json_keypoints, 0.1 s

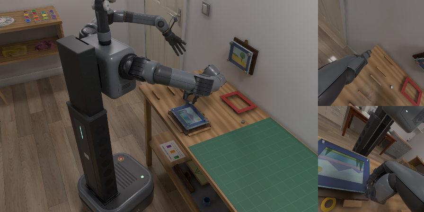R 413 -281 856, 0 0 -100, -73 68 0, 11, tips 17 32 123, 25 61 124, 6 57 124, -14 42 57. L 627 -20 1028, -9 -86 -50, -65 -33 68, 27, tips 58 -103 74, 33 -140 101, 6 -153 101, -22 -144 97. Base. Camera -679 -1082 1867, 56 55 -61, 70 -71 0
{"right": {"points": [413.3, -280.3, 975.8, 424.4, -291.3, 855.8, 401.7, -270.1, 855.8], "thumb": [16.7, 31.6, 123.3], "index": [24.8, 61.5, 124.2], "middle": [5.6, 56.9, 124.3], "ring": [-13.5, 42.3, 56.6]}, "left": {"points": [637.0, 83.8, 1087.6, 611.5, -27.5, 1044.1, 641.9, -12.3, 1012.2], "thumb": [58.1, -103.1, 74.2], "index": [32.9, -139.5, 100.6], "middle": [5.6, -153.0, 101.3], "ring": [-21.9, -144.1, 97.1]}, "base": [0.0, 0.0, 0.000]}

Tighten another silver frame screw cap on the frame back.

{"right": {"points": [412.9, -282.3, 977.6, 424.9, -291.2, 857.6, 401.9, -272.7, 857.6], "thumb": [16.7, 30.6, 123.3], "index": [24.8, 62.5, 124.2], "middle": [5.6, 57.9, 124.3], "ring": [-13.3, 41.5, 57.0]}, "left": {"points": [636.5, 83.6, 1088.0, 611.2, -27.6, 1044.2, 641.3, -12.5, 1012.7], "thumb": [58.0, -103.1, 74.2], "index": [33.8, -142.3, 96.9], "middle": [5.6, -152.2, 102.1], "ring": [-21.7, -144.2, 97.0]}}
